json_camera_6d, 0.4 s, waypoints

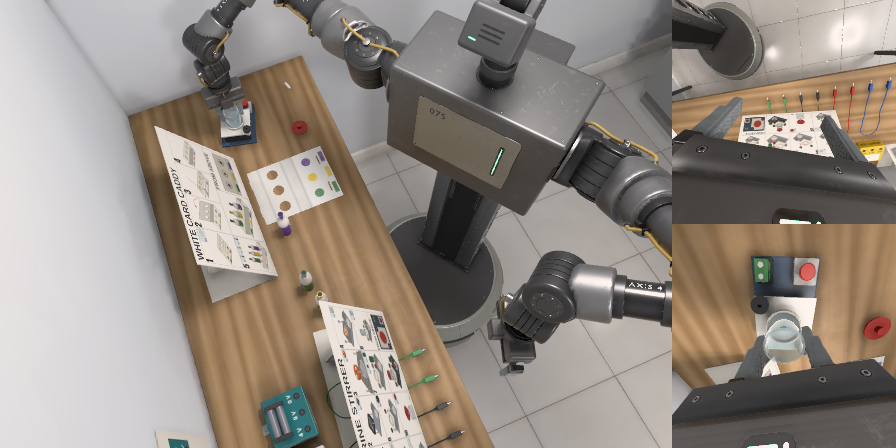R -317 -335 1540, 6 42 91, 93 -36 10, 49. L 324 227 989, 6 42 91, -2 91 -42, 110. Base. Camera 1338, -6 -42 -91
{"right": {"position": [-0.317, -0.335, 1.540], "rotation": [-0.371, -0.835, 0.407, 0.927, -0.361, 0.103], "gripper": 0.049}, "left": {"position": [0.324, 0.227, 0.989], "rotation": [0.998, -0.008, -0.066, -0.020, 0.908, -0.418], "gripper": 0.110}, "base": [0.000, 0.000, 0.000]}

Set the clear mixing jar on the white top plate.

{"right": {"position": [-0.317, -0.334, 1.541], "rotation": [-0.369, -0.838, 0.403, 0.928, -0.358, 0.105], "gripper": 0.064}, "left": {"position": [0.325, 0.227, 0.988], "rotation": [0.998, -0.008, -0.066, -0.020, 0.909, -0.417], "gripper": 0.110}, "base": [0.000, 0.000, -0.001]}
